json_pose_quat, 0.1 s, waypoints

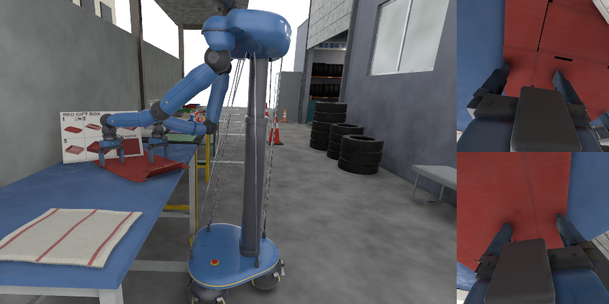R 425 -27 824, 0 0 -100, -61 -80 0, 94. L 652 63 822, -1 0 -100, -61 -79 0, 94. Base. Camera 9 1308 1232, 1 -97 -26, -100 -2 3
{"right": {"position": [0.425, -0.027, 0.824], "rotation": [0.000, 0.947, -0.320, 0.001], "gripper": 0.094}, "left": {"position": [0.652, 0.063, 0.822], "rotation": [0.000, -0.947, 0.321, 0.003], "gripper": 0.094}, "base": [0.000, 0.000, 0.000]}

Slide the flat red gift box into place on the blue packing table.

{"right": {"position": [0.426, -0.027, 0.816], "rotation": [0.000, 0.950, -0.312, 0.000]}, "left": {"position": [0.652, 0.064, 0.814], "rotation": [-0.001, -0.949, 0.316, 0.002]}}
